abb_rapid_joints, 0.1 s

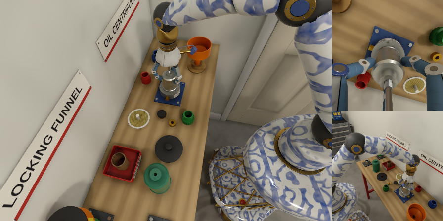R joints 38 35 -1 85 0 59 -104, 471 -321 113, 0 0 -100, 41 91 0, 56, tips 0 -34 145, 32 18 146, -32 18 146. Torso joints 524. Base. Camera 474 164 665, 3 -51 -86, -100 4 -6
MoveAbsJ [37.6,35.4,-0.7,85.3,0.5,59.3,-104.4], vmax, fine, tool0;
g_MoveTo 55.5;
Set_thumb [0.0,-34.5,145.4];
Set_index [31.5,17.8,146.0];
Set_middle [-31.7,18.5,145.7];
Set_torso [524.0];
Set_base [0.0,0.0,0.0];

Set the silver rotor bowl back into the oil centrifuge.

MoveAbsJ [37.7,34.6,-0.6,84.7,0.3,60.6,-105.0], vmax, fine, tool0;
g_MoveTo 57.6;
Set_thumb [0.0,-35.6,145.3];
Set_index [32.9,18.3,146.0];
Set_middle [-32.6,19.0,145.7];
